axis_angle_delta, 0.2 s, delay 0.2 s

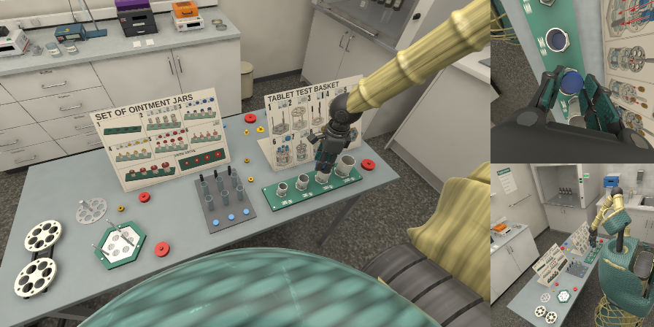R 495 -454 991, 0 1 -100, 88 -48 -1, 37. Base. Head -20 51. Camera 122 -27 1602, 59 -21 -78, -34 -94 0

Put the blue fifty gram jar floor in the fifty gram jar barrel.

position: -0.2 -0.3 -0.2; gripper: 0.0
base: 0.0 0.0 0.0
